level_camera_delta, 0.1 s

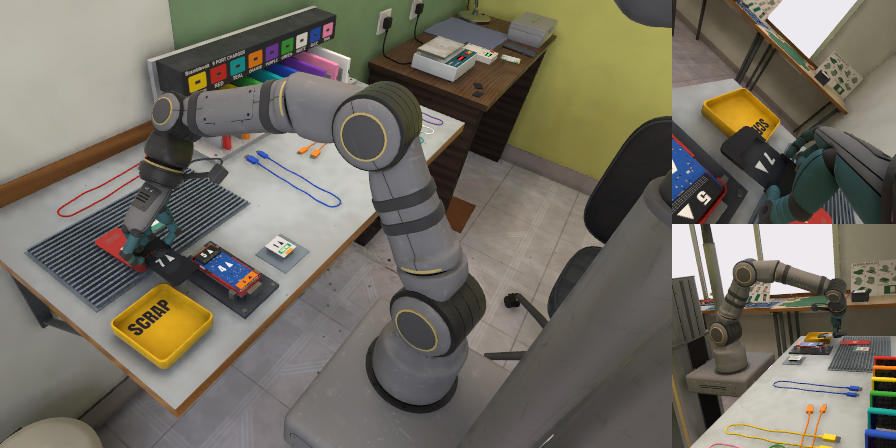R -228 536 486, 7 100 -5, -56 0 -83, 27, tips 13 13 91, 14 67 92, 6 38 53. Base. Camera 586, 7 67 74, 99 -11 0

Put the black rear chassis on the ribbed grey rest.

R433500493500500501485t499507498i501490497m500500501 B500500500
